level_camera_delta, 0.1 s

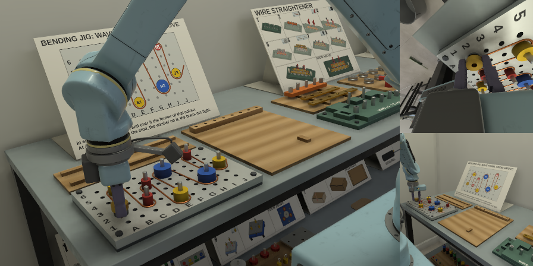R -146 325 527, 0 100 0, -30 0 95, 26. Camera 368, -2 37 93, 100 6 0

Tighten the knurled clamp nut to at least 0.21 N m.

R494499500501553500474
